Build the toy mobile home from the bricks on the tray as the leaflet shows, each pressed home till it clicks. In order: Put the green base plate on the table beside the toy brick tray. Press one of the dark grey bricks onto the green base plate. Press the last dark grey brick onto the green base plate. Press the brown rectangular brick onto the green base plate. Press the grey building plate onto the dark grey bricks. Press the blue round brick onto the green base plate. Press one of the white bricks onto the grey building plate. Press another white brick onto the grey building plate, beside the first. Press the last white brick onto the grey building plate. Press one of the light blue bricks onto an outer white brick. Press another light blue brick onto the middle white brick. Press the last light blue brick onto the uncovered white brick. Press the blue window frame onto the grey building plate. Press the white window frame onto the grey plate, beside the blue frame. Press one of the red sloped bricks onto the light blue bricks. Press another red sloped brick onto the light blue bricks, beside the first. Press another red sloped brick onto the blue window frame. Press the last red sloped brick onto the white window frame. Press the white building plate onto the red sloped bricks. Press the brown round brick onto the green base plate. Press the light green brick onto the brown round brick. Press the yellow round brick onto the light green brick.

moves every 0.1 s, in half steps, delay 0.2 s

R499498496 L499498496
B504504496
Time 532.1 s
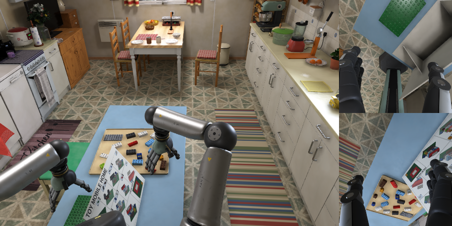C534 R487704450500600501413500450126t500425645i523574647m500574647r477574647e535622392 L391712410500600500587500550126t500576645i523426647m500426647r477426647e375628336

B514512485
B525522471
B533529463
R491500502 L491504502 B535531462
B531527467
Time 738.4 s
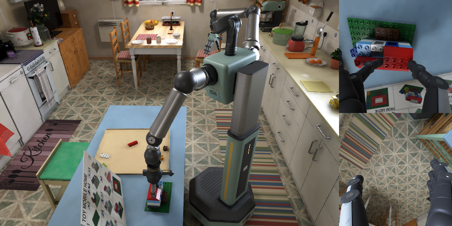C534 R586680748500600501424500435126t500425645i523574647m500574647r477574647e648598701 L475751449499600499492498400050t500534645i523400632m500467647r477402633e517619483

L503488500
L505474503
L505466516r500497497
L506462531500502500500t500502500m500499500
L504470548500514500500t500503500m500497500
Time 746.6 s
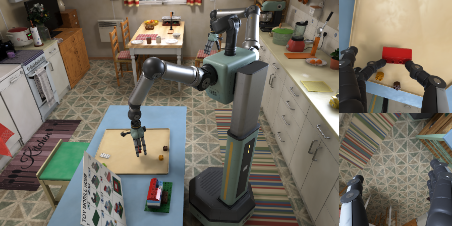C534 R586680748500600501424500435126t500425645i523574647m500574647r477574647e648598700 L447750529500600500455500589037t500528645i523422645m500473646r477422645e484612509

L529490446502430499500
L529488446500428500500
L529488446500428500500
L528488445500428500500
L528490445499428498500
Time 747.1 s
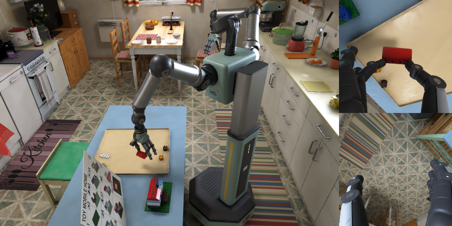C534 R586680748500600501424500435126t500425645i523574647m500574647r477574647e648598700 L453747516500600500412500547037t500528645i523422645m500473646r477422645e491608505

L529490446500430500500
L531490445500428500500
L529488446500428500500
L527488448500430500500
L528488445500428500500
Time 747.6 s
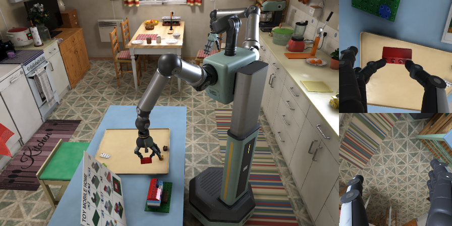C534 R586680748500600501424500435126t500425645i523574647m500574647r477574647e648598700 L460744501500600500402500480037t500528645i523422645m500473646r477422645e501605500

L529490446499428498500
L531490445499428498500e521514478
L529490446500430500500
L528490445500430500500
L528490445500428500500
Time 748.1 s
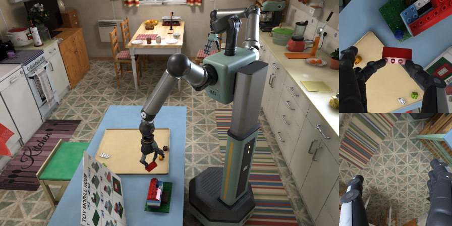C534 R586680748500600501424500435126t500425645i523574647m500574647r477574647e648598700 L467741487500600500437500422037t500528645i523422645m500473646r477422645e511604494

L529492446500432500500
L529494446499454498500
L527498448499478498500
L525506455500492500500
L521514465
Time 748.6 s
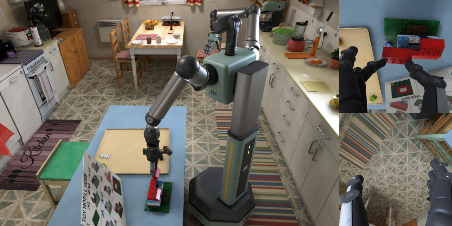C534 R586680748500600501424500435126t500425645i523574647m500574647r477574647e648598701 L475739472500600499488500401037t500528645i523422645m500473646r477422645e520605490

L512518480
L505518491498500501500
L504512499
hold
hold
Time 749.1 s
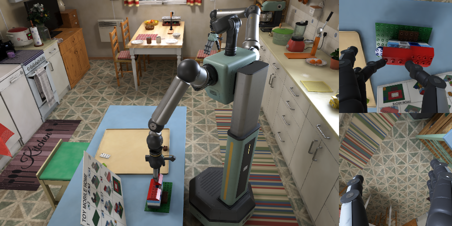C534 R586680748500600501424500435126t500425645i523574647m500574647r477574647e648598701 L478743465500600499491499400037t500528645i523422645m500473646r477422645e521608488

hold
L500506497499500498500
L498514494499498496500
L499522496
L502526499
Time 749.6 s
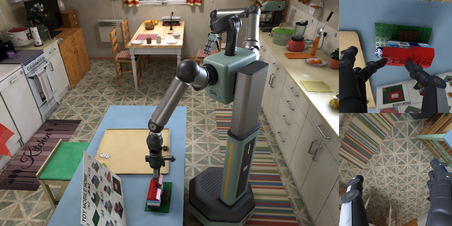C534 R586680748500600501424500435126t500425645i523574647m500574647r477574647e648598701 L478744465501600499491499400037t500528645i523422645m500473646r477422645e520609488

L502520496
L499514496
L500512497
L503512500
L503508500
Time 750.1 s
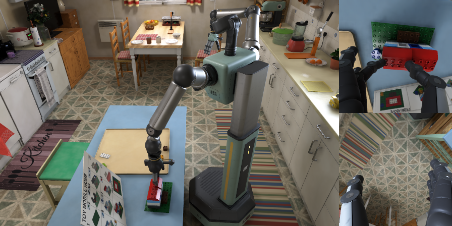C534 R586680748500600501424500435126t500425645i523574647m500574647r477574647e648598701 L477749464502600499491499400037t500528645i523422645m500473646r477422645e517613486

hold
hold
hold
hold
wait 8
Lm500511497
